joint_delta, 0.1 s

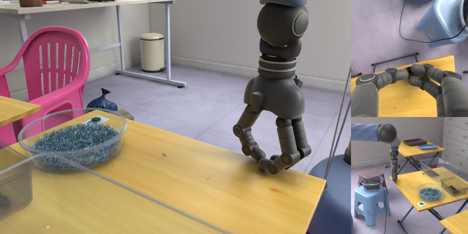R joints 94 46 -115 113 -68 -6 83, 664 -259 554, 0 1 -100, 31 95 1, 2, tips 0 -14 159, 15 12 161, -15 8 159. Torso joints 456. Camera 1176 -109 877, -75 -53 -40, -57 82 -1

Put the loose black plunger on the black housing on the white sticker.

R515506503510487505482498t500502499i500497499m500500500
